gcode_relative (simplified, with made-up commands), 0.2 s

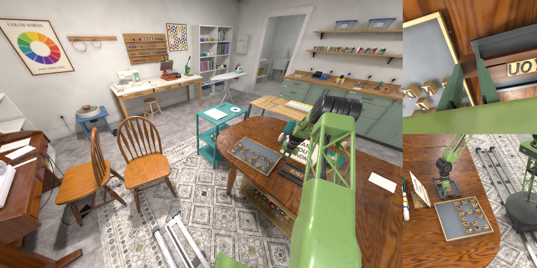R 1000 -116 60, 0 1 -100, -38 -92 -1, 25. Base. Camera 21 227 879, 75 31 -59, 38 -93 0

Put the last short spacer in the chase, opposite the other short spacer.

G91 G1 X-8.8 Y-23.2 Z-9.8 A-0.5 B0.1 C0.5 S11.9
